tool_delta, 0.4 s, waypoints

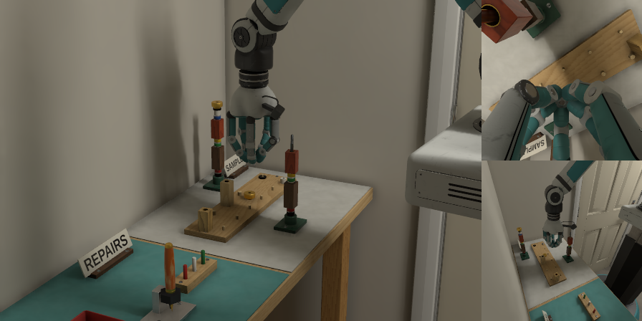R 24 547 1569, 0 100 0, -90 0 44, 10, tips 0 -13 146, 12 -4 146, 8 11 146, -8 10 146, -12 -4 147. Camera 683, 0 34 94, 100 0 0

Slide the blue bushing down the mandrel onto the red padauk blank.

R511447420500500500490t500513492i482504488m489485488r513485488l520506487
